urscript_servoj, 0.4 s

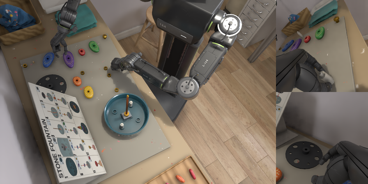R joints 70 95 -95 108 57 -20 68, 471 -451 124, 24 36 -90, 90 -42 8, 15, tips 13 20 104, 13 59 106, 5 36 62, -9 34 55, -18 33 50. L joints 62 4 -96 96 63 -48 9, 318 -189 44, -11 -1 -99, -4 100 0, 11, tips 13 -22 104, 13 -56 105, 5 -36 62, -8 -34 55, -18 -33 50. Torso joints 741. Base. Camera 884 227 1068, -43 -21 -88, -55 83 7
servoj([1.2166, 1.6552, -1.6640, 1.8791, 1.0027, -0.3482, 1.1788]) # right
rq_move(206) # right
set_thumb([0.013, 0.020, 0.104]) # right
set_index([0.013, 0.059, 0.106]) # right
set_middle([0.005, 0.036, 0.062]) # right
set_ring([-0.009, 0.034, 0.055]) # right
set_little([-0.018, 0.033, 0.050]) # right
servoj([1.0893, 0.0665, -1.6789, 1.6728, 1.0931, -0.8329, 0.1498]) # left
rq_move(219) # left
set_thumb([0.013, -0.022, 0.104]) # left
set_index([0.013, -0.056, 0.105]) # left
set_middle([0.005, -0.036, 0.062]) # left
set_ring([-0.008, -0.034, 0.055]) # left
set_little([-0.018, -0.033, 0.050]) # left
set_torso([0.741])
set_base([0.000, 0.000, 0.0000])

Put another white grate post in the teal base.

set_thumb([0.013, 0.019, 0.104]) # right
set_index([0.012, 0.060, 0.105]) # right
servoj([1.0834, 0.0653, -1.6824, 1.6681, 1.0865, -0.8280, 0.1491]) # left
rq_move(252) # left
set_thumb([0.013, -0.029, 0.104]) # left
set_index([0.014, -0.047, 0.106]) # left
set_little([-0.018, -0.033, 0.049]) # left
set_base([0.000, 0.000, 0.0001])
